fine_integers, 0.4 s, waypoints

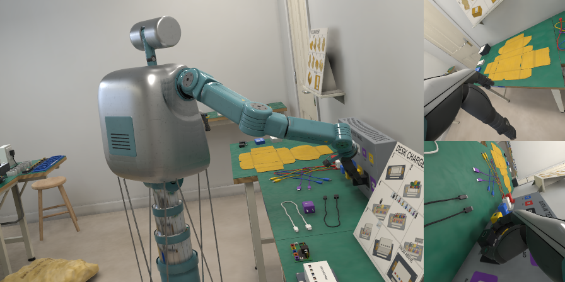R 331 -669 883, 32 -29 -90, 70 71 2, 29, tips 19 25 124, 27 69 126, 9 69 125. L 374 167 1015, 0 0 -100, -100 0 0, 96, tips 15 12 123, 21 -106 124, 4 -106 125. Base. Camera -1151 -1556 1424, 67 72 -20, 71 -69 -15
33063,-66893,88290,10379,25074,-2100,2906,1929,2478,12393,2689,6879,12552,859,6888,12477,37356,16657,101538,-22211,22216,-44,9600,1514,1198,12310,2122,-10567,12424,411,-10620,12529,0,0,0

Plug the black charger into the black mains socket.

33451,-67290,88412,10428,24847,-2154,1418,2051,6909,10194,2096,4313,11621,541,4576,11462,37508,16496,101477,-22214,22215,2,9600,1514,1198,12310,2122,-10567,12424,411,-10620,12530,6,-8,1
